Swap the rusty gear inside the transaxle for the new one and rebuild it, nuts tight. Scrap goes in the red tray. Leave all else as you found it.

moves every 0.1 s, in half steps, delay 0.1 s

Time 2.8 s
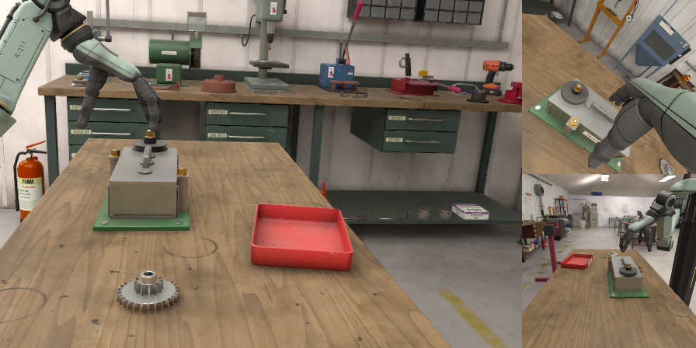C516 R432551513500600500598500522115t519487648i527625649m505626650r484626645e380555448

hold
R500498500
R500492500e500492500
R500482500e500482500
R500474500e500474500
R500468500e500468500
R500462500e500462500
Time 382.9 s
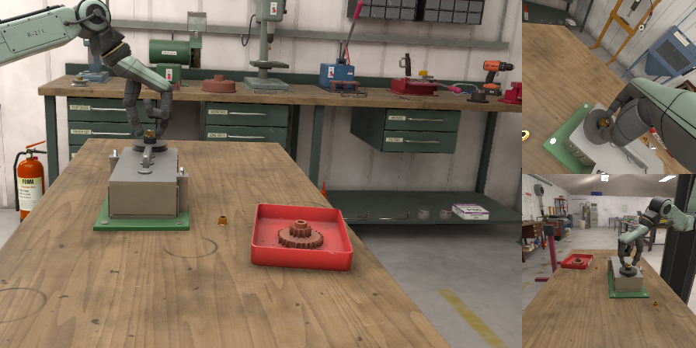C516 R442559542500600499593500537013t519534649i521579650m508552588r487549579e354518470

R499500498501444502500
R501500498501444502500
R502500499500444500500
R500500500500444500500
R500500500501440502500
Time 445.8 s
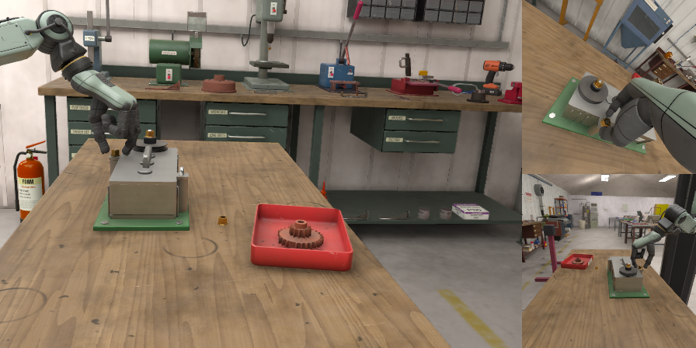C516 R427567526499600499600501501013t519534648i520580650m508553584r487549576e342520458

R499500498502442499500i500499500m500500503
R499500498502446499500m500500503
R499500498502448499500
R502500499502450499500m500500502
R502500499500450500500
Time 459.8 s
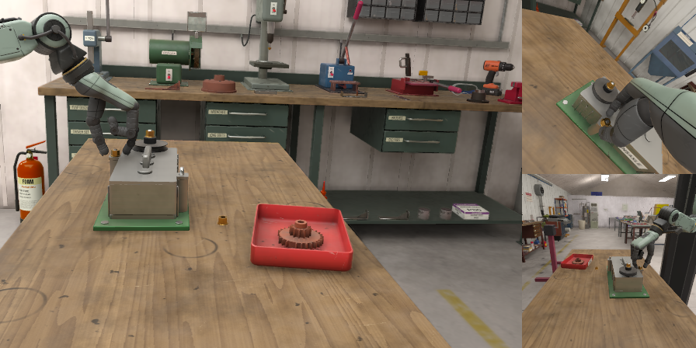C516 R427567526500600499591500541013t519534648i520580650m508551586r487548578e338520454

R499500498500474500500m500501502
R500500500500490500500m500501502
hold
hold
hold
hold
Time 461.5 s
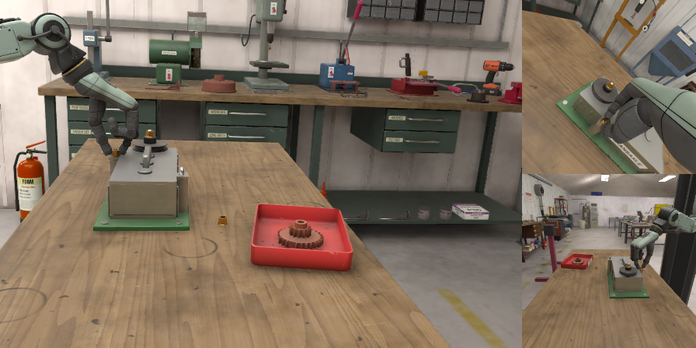C516 R427567526500600500595500532002t519541648i522571650m508552588r487549578e337520453

R500500500498542501500t504523492i504477491m500500496r500500497
R500500500498538501500m500500496r500500497
R500500500500534500500t506523491m500500496r500500497
R500500500500530500500t507523491m500500496r500501497
R499500498498526501500t509524491m500500496r500501497
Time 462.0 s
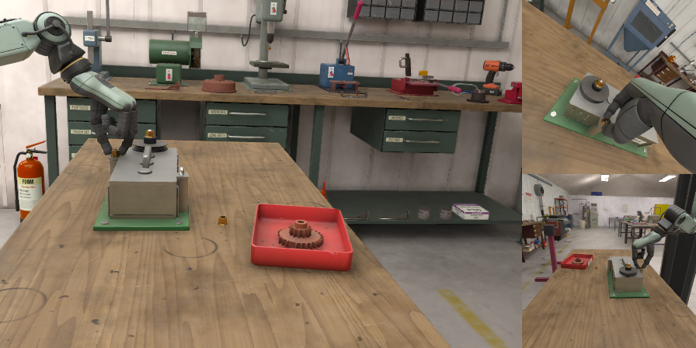C516 R427567526500600500600500496000t516542648i523570650m508552582r487548573e341520457

R500500500498524501500
R500500500500524500500m500501497r500501497
R500500500500522500500
R500500500501518502500
R500500500501516502500t509524491m500501499r500502498
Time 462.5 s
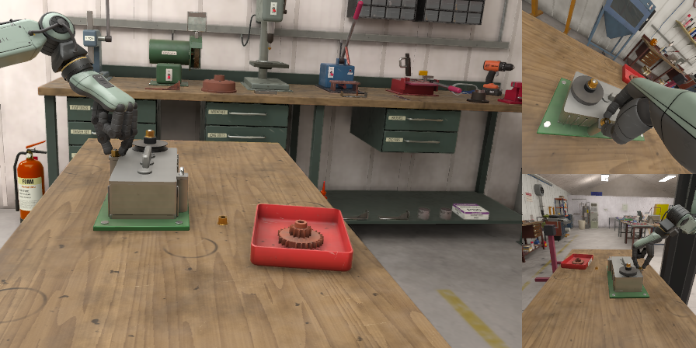C516 R427567526501600500597499475001t517542648i524570650m508553577r487550569e344520461

R500500500498514501500
R500500500498508501500
hold
Rt510524491
hold
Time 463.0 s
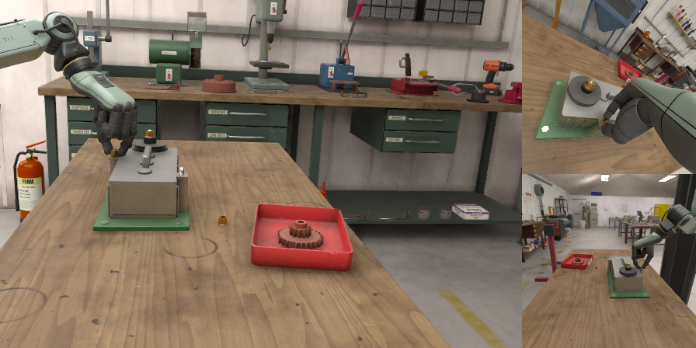C516 R427567526500600500594500467001t517542648i524570650m508554576r487552567e346520463

Rt508518494i501484494
Rt502506498i500494498
Rt499500500i500501500
Rt499500500
Rt500499500i500501500
hold
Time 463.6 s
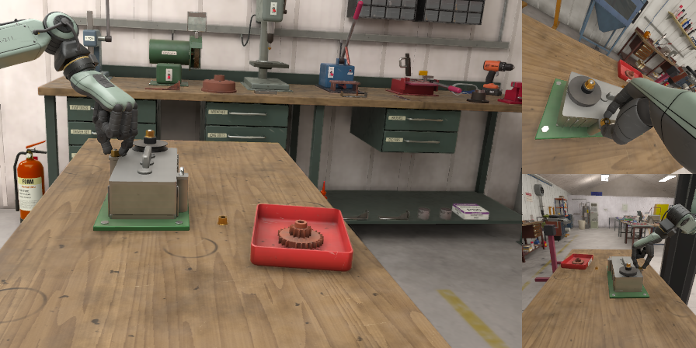C516 R427567526500600500594500467005t517539648i523572650m508554576r487552567e346520463

Rt501497500i500503500
Rt502493500i499508500m500499504r500498504
Rt502493500i498510500m500499508r500498506
Ri497510500m500498509r500499506
Ri497507500m499500507r500499507
Rt501499501i497504500m499500505r500499506
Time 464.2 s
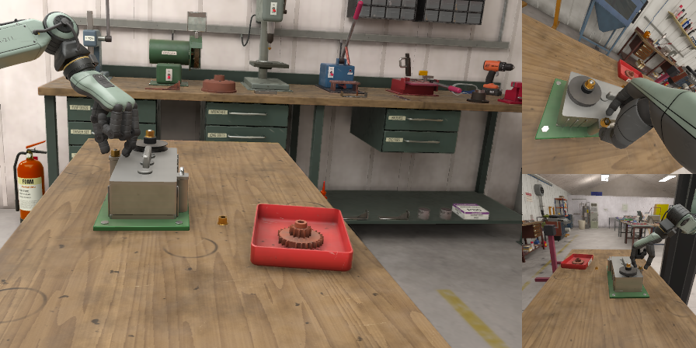C516 R427567526500600500594500467016t519532648i521583650m508552585r487550573e346520463

Rm500500503r500498505
Ri499500500m500500503r500499503
Ri499499500
Ri499498501
Ri499497501
Ri499496500
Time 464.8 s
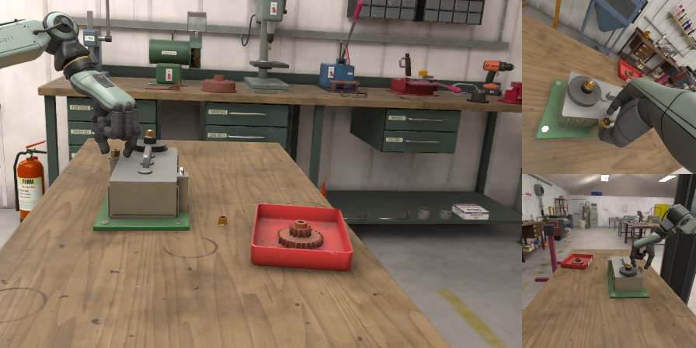C516 R427567526500600500594500467018t519531649i520585650m508552589r487548580e346520463

hold
Ri499496499
hold
Ri499497499
Ri499497499
R500498500i499498499
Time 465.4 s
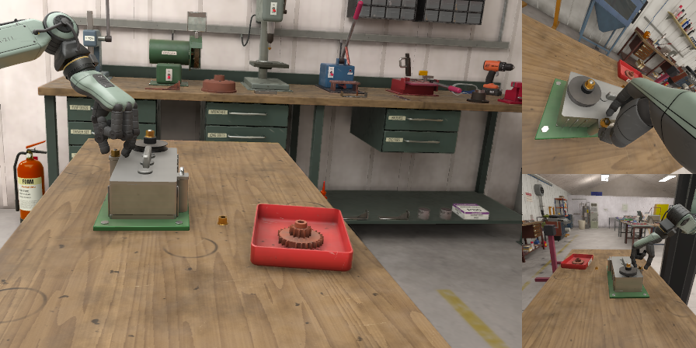C516 R427567526500600500594500467016t519531649i520581650m508552589r487548580e346520463

R500490500
R500478500i499500500
R507460496500498500500i500501501
R518446489500496500500
R543448474500492500500
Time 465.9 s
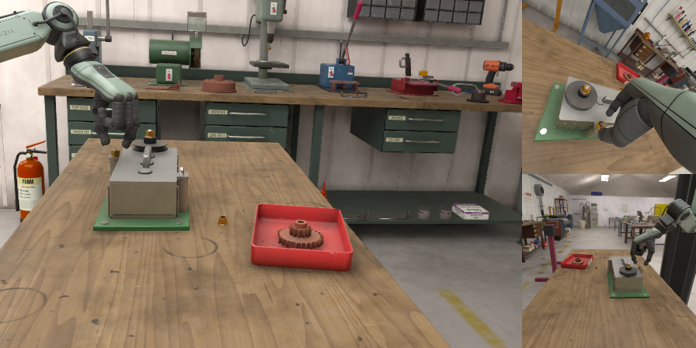C516 R428561526500600500595500468016t519531649i520581650m508552589r487548580e346520464

R567458457500488500500
R581472449500488500500
R587484445500488500500
R589492445499490498500
R586496443499490498500
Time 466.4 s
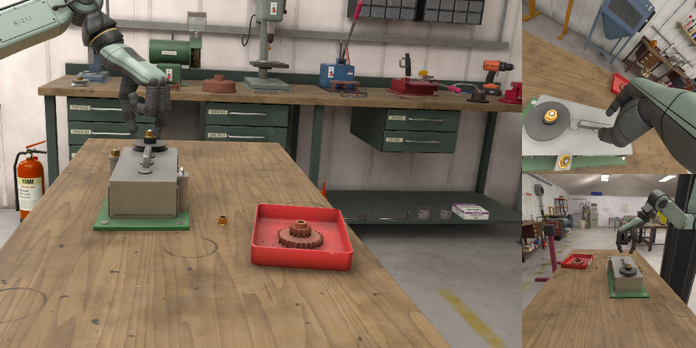C516 R448552513499600500598501478017t519531649i520581650m508552589r487548580e351519465

R587500445499490498500
R589506445499490498500
R587514445499490498500
R583524446499488498500
R578540450499486498500
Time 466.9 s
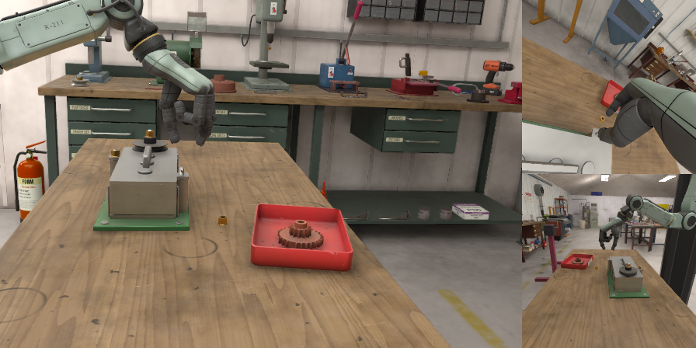C516 R472554499499600500599501488017t519531649i520581650m508552589r487548580e363517466

R571556456499486498500
R558574463501488498500
R543586474501488498500
R524584483499490498500
R511572493499492498500
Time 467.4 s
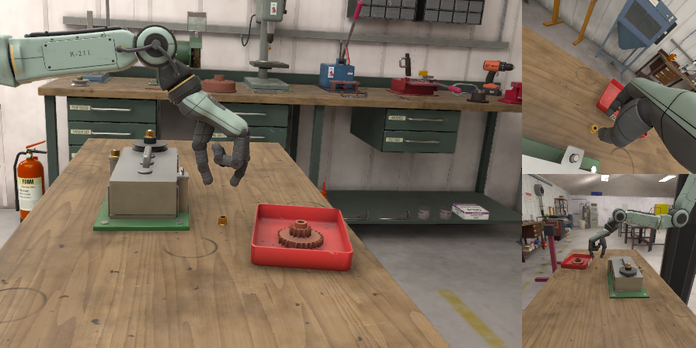C516 R488572488499600500600501501017t519531649i520581650m508552590r487548580e374514465

R502552499499494498500
R498532501
R498516501
hold
hold
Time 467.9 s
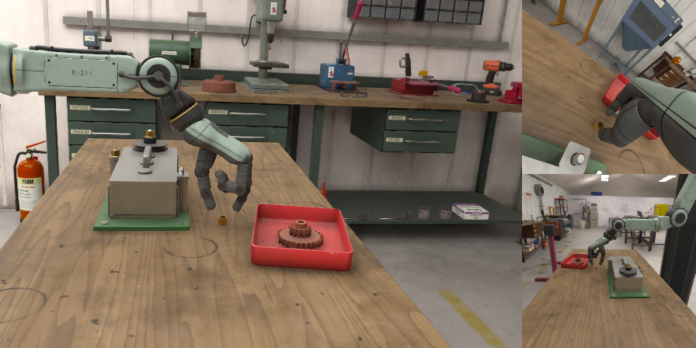C516 R489582488500600500600500504017t519531649i520581650m508552590r487548580e376514464

hold
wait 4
R499506502500498500500
R497514503
R498520501500498500500
R500524500
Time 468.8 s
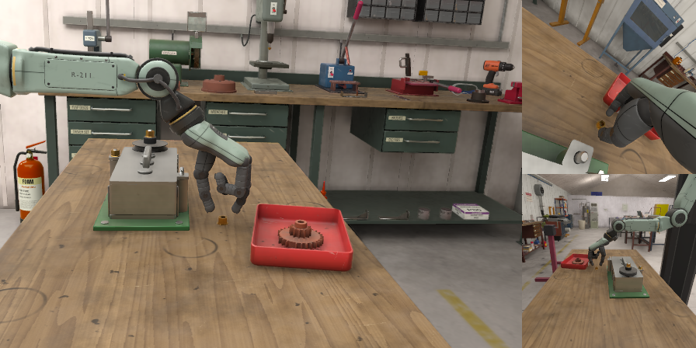C516 R489583488500600500600500505017t519531649i520581650m508552590r487548580e375514464

R500520500
R500514500
hold
R500502500
hold
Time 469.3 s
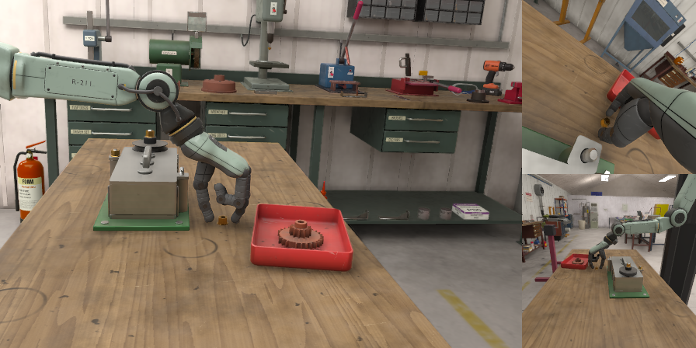C516 R489588488500600500600500506016t519531649i520581650m508552590r487548580e376514464

hold
Rt500505500i500495500
Rt500506500i500494500
Rt500506500i501493500
Rt500506500i501493500
Rt500505500i501493500
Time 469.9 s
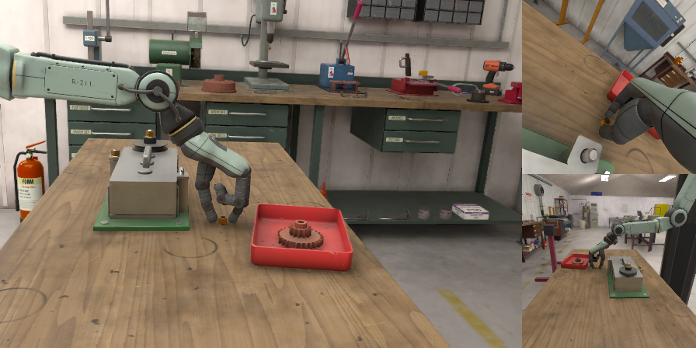C516 R489588488500600500600500506008t520537649i521575651m508552590r487548580e376514464

Rt500505500i501493500
Rt500502499i500496499
Rt500507498i501492497m500500499r500500499
Rt501512496i502488495m500500496r500500496
Rt501514495i502486495
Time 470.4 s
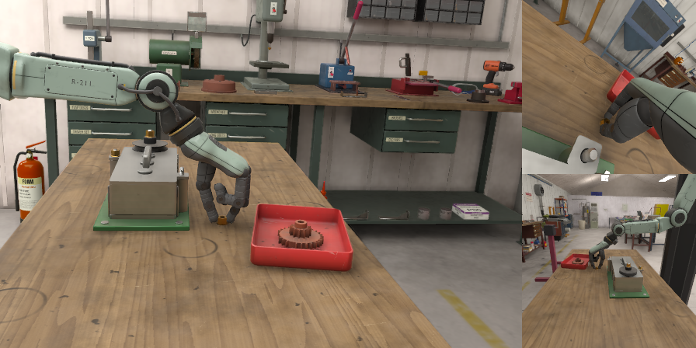C516 R489588488500600500600500506003t519540649i521571651m508552589r487548579e376514464

R498498501t502514496i502487496m500500496r500500496
R498492501m500500496r500500497
R500486500m500500496r500500497
R500482500m500500496r500500497
R500482500m500500496r500501497
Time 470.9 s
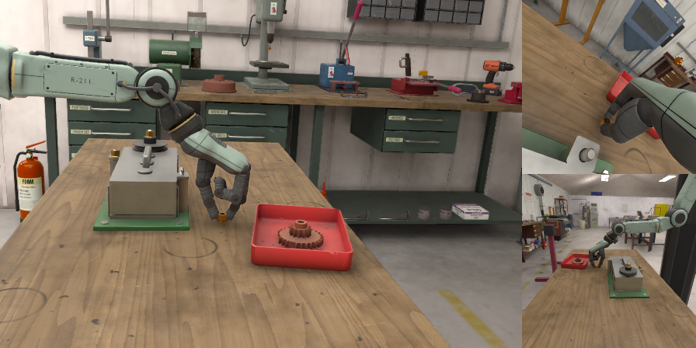C516 R488585488500600500600500506002t519541649i521571651m508552582r487549573e375514464

R502484499
R500490500m500500497r500501497
R500494500m500501497
hold
Rm500501498r500502498
